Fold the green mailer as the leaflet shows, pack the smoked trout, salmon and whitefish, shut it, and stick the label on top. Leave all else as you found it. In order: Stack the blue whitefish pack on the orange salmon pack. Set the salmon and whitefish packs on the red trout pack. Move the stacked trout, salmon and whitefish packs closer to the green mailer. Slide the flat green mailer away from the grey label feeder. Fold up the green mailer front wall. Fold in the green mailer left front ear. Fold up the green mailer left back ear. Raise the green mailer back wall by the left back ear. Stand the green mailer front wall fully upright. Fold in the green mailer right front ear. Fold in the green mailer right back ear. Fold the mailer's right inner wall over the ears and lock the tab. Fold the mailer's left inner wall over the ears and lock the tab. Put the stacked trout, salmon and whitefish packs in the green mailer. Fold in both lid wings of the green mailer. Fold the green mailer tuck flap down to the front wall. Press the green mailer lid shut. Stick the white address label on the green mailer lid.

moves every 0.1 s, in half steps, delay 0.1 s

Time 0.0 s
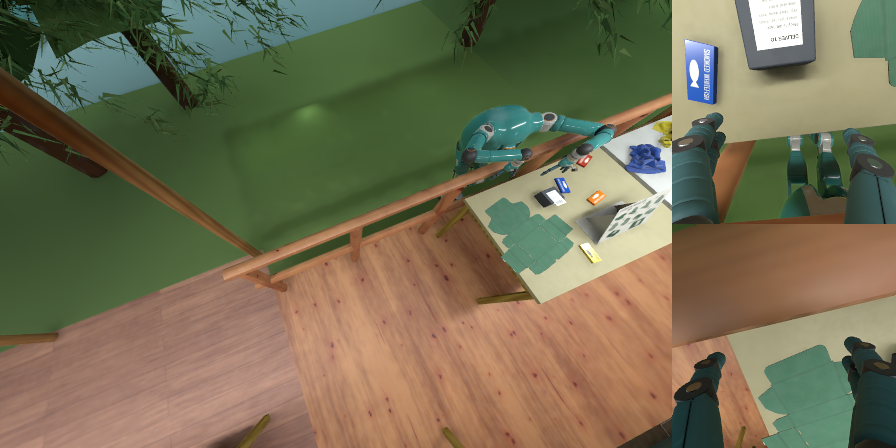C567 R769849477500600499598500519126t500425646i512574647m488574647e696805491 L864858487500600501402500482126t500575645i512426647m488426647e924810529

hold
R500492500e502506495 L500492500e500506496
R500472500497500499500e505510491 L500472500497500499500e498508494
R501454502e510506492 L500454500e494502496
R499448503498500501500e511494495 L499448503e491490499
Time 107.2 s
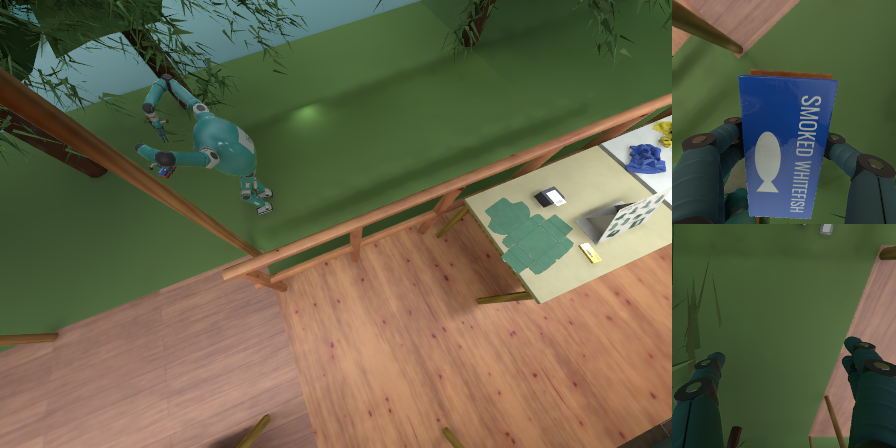C567 R123829601477597489543500410126t500425646i512574647m488574647e154774681 L161829509500600500406500533056t500541645i512467647m488467646e225755473

B505500501
B506500502
B507500502
B508500502
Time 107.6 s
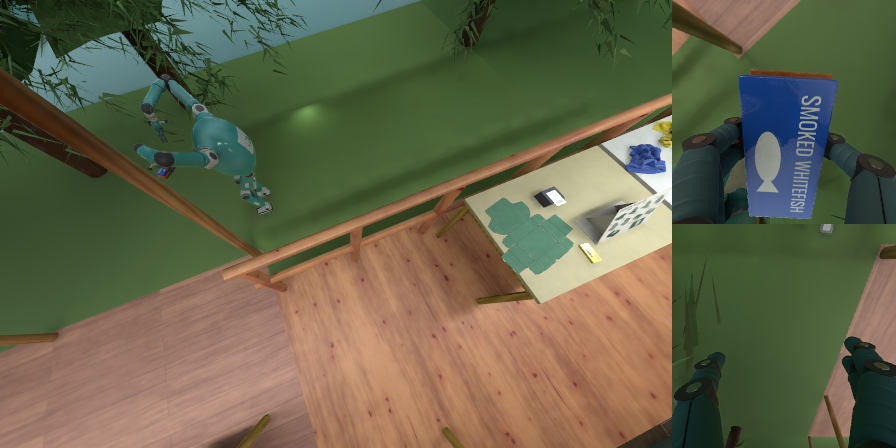C567 R120830599477597489543500410126t500425646i512574647m488574647e151774679 L159829508500600500406500533056t500541645i512467647m488467646e224755472

B509500503
B509500503
B510499503
B510499503
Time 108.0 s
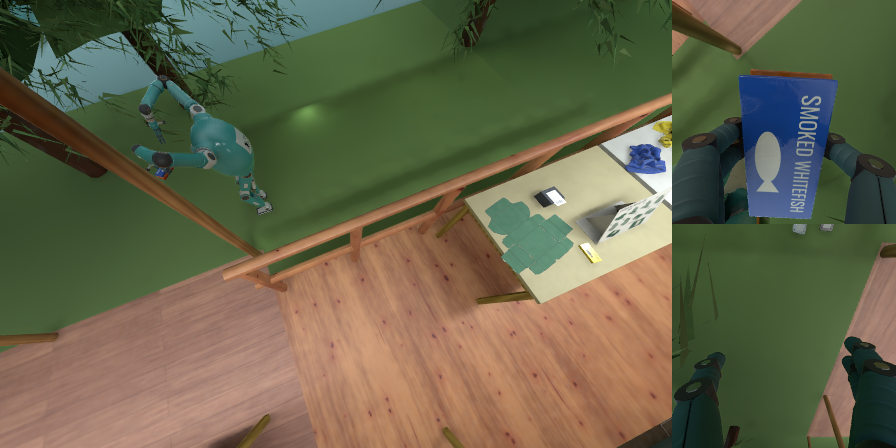C567 R116829597477597489544500410126t500425646i512574647m488574647e146774678 L156829506500600500405500532056t500541645i512467647m488467646e221755471

B511500504
B511500504
B510500503
B510500503
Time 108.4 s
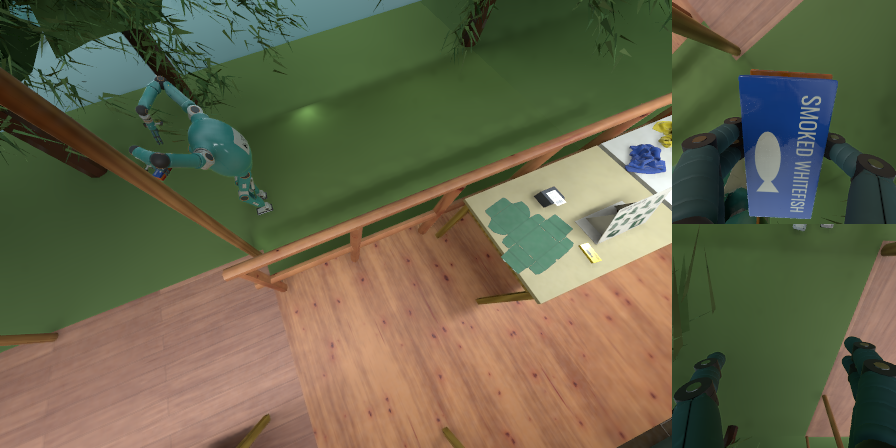C567 R112830595477597488545500411126t500425646i512574647m488574647e141774676 L152829504500600500405500531056t500541645i512467647m488467646e217755470

B509500503
B508500503
B508500502
B507500502
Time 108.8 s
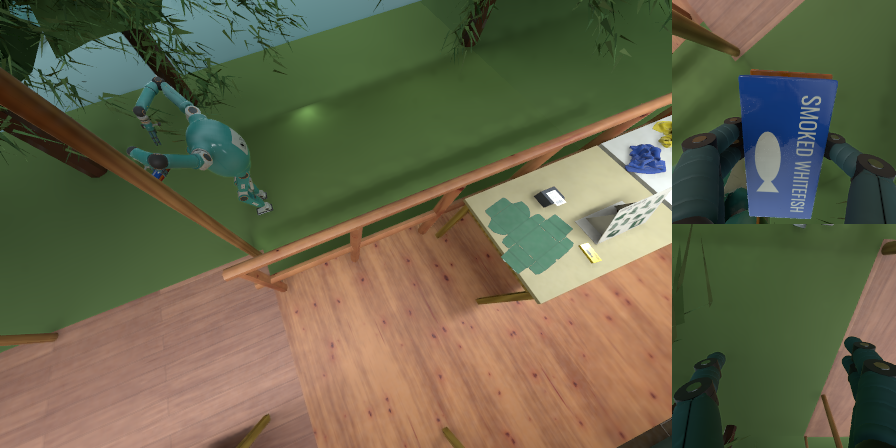C567 R108830593477597488546500411126t500425646i512574647m488574647e136774674 L150829503500600500405500531056t500541645i512467647m488467646e215755469

B505500502
B504499501
hold
B501500500
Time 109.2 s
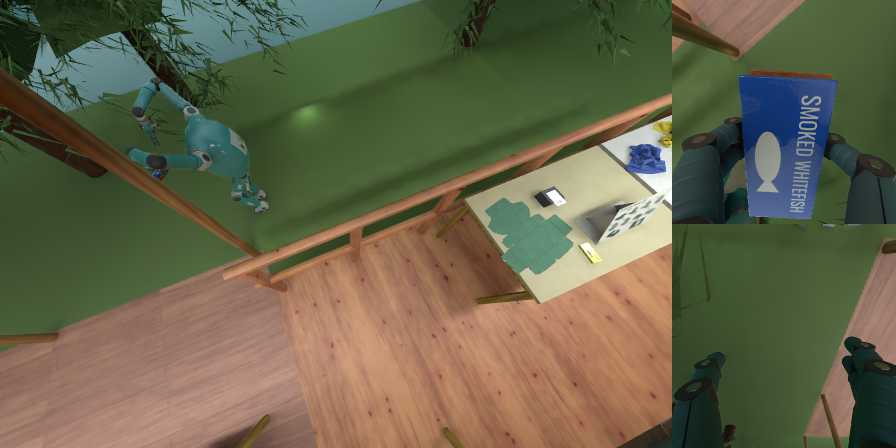C567 R106830592477597488546500411126t500425646i512574647m488574647e134774673 L148829502500600500405500530056t500541645i512467647m488467646e213755469

B501500501
B502500501
B503500501
B505500501
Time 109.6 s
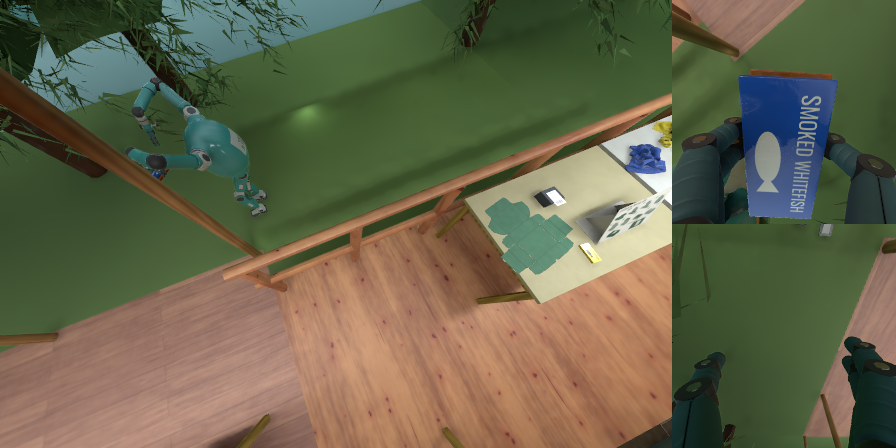C567 R106829592477597488546500411126t500425646i512574647m488574647e133774673 L148829502500600500405500530056t500541645i512467647m488467646e213755468

B506500502
B507500502
B508500502
B509500503
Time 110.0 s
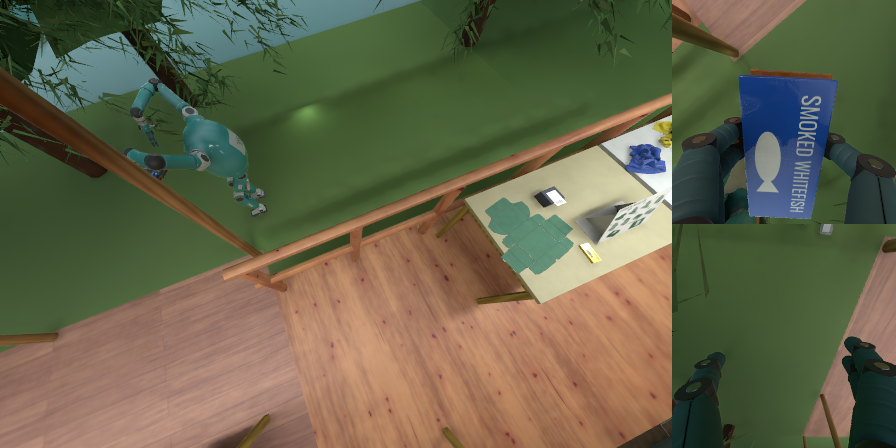C567 R103830590477597488547500412126t500425646i512574647m488574647e130774672 L145829500500600500404500529056t500541645i512467647m488467646e211755467

B510500503
B510500503
B510500503
B510500504
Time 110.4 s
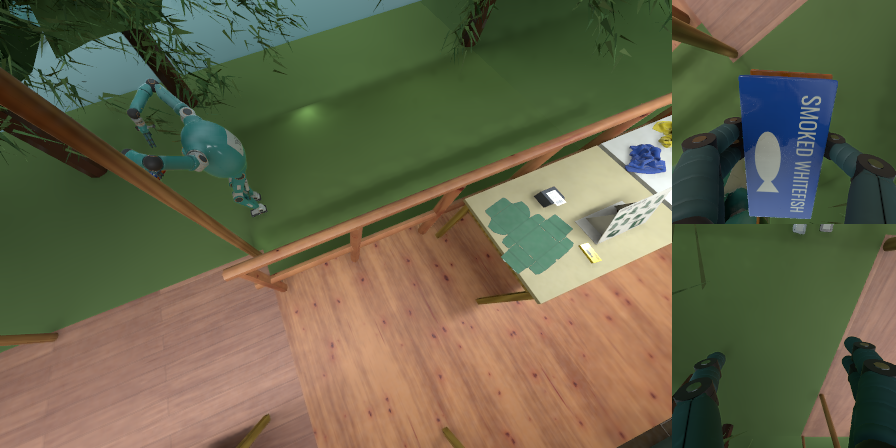C567 R098830588478597488547500412126t500425646i512574647m488574647e125774669 L142829498500600500404500529056t500541645i512467647m488467646e208755466

B511499504
B510499503
B510500503
B509500503
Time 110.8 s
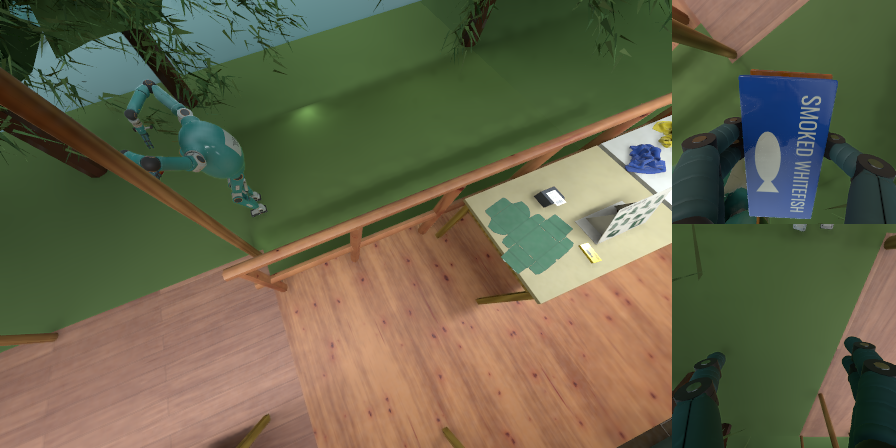C567 R093830585478597487548500413126t500425646i512574647m488574647e120774667 L138829496500600500404500527056t500541645i512467647m488467646e204755465

B508500502
B506500502
B505500502
B504500501
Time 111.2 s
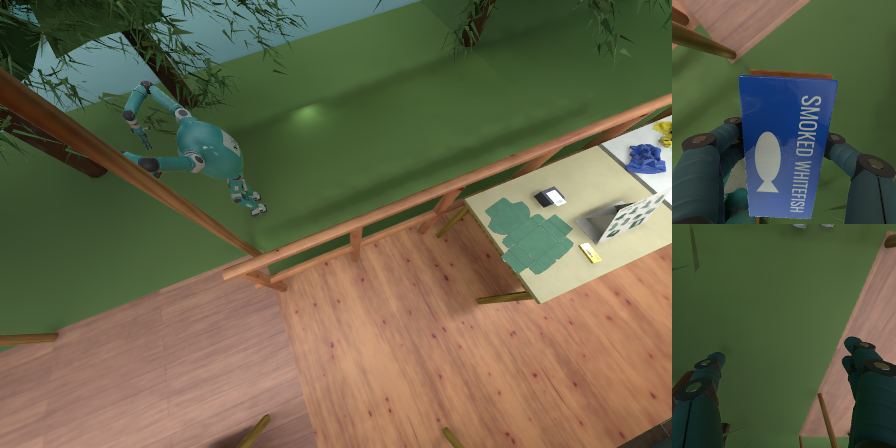C567 R091830584478597487549500413126t500425646i512574647m488574647e116774666 L136829495500600500404500527056t500541645i512467647m488467646e202755464

B503500501
hold
B501500500
B502500500
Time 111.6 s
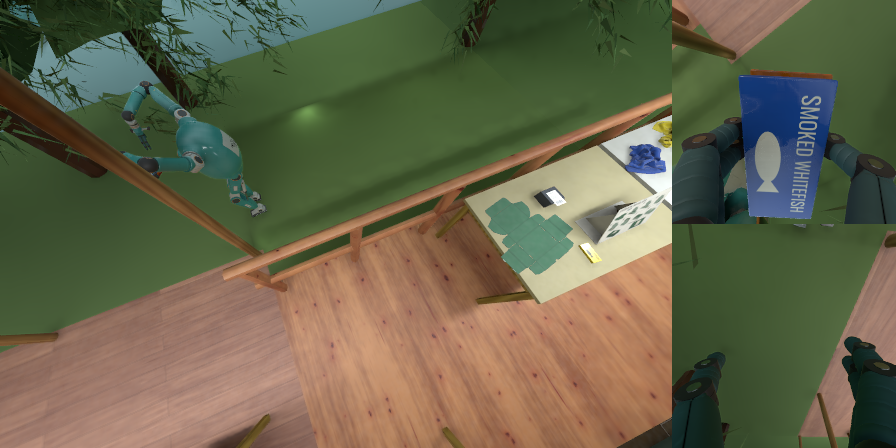C567 R090830583478597487549500413126t500425646i512574647m488574647e115774665 L135829495500600500404500527056t500541645i512467647m488467646e202755463

B503500501
B504500502
B506500502
B507500502
